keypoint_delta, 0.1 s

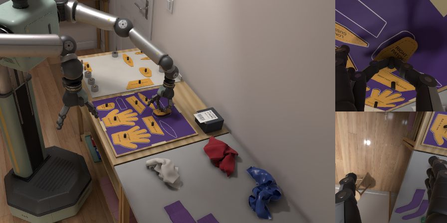R -276 858 962, -1 100 1, 75 0 66, 126, tips 0 -75 145, 23 74 147, 0 74 147, -23 74 147. L 79 1141 1417, -13 99 -11, 85 5 -53, 8, tips 0 14 145, 23 -79 145, 0 -11 146, -23 -78 145. Base. Camera 1197, 6 63 77, 100 -10 0

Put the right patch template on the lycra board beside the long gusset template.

R500500501500499499500500499 L501500501493500505506501497t500487495i500500500m500519491r500500500 B500500500
